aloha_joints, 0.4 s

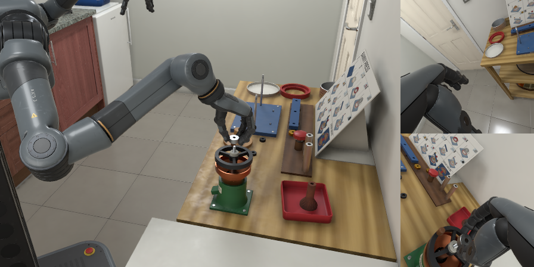R joints -10 54 16 121 42 -77 30, 491 -479 213, 2 0 -100, 96 -29 2, 17, tips 17 30 123, 25 63 124, 6 65 125, -14 59 121. L joints 25 64 1 129 60 -99 40, 525 303 375, 0 0 -100, -100 0 0, 96, tips 17 13 122, 29 -106 123, 6 -107 125, -18 -107 121. Torso joints 753. Camera 27 -1182 705, 40 77 -50, 88 -47 -1
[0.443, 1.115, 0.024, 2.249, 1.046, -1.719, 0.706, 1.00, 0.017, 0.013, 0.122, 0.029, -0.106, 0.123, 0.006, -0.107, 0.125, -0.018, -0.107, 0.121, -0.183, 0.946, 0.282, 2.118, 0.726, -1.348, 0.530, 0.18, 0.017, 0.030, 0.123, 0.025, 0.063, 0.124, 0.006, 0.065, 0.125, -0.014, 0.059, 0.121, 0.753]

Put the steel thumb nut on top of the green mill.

[0.443, 1.114, 0.024, 2.249, 1.046, -1.719, 0.706, 1.00, 0.017, 0.013, 0.122, 0.029, -0.106, 0.123, 0.006, -0.107, 0.125, -0.018, -0.107, 0.121, -0.192, 0.931, 0.262, 2.106, 0.704, -1.320, 0.527, 0.03, 0.019, 0.045, 0.118, 0.024, 0.054, 0.122, 0.006, 0.059, 0.123, -0.014, 0.059, 0.121, 0.753]
